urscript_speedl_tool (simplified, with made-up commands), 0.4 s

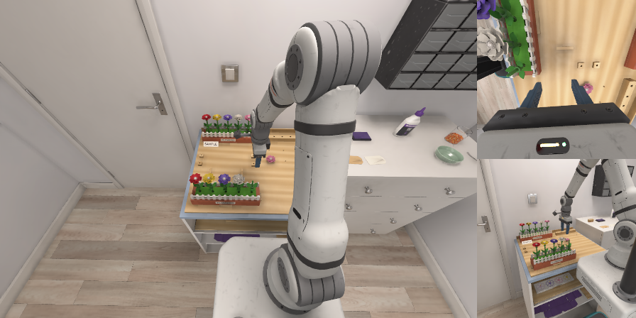R 81 612 496, 0 100 0, -4 0 100, 60. Base. Head 2 51. Camera 793, 0 78 63, 100 0 0

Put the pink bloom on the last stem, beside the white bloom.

speedl(in_tool([-0.132, 0.154, 0.113, 0.02, 0.00, 0.44]), a=5)
rq_move(117)
set_base([0.000, 0.000, 0.000])
set_head([0.00, 0.00])
